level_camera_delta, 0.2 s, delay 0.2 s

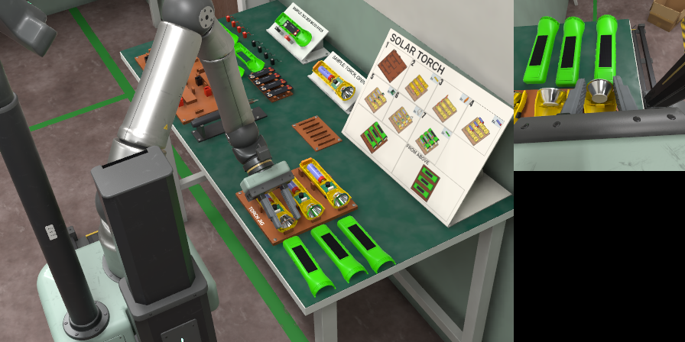R -34 1156 1146, 40 60 -70, -87 0 -50, 39. Camera 1206, -6 66 75, 100 9 0

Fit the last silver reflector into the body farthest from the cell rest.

R499502503484500491498
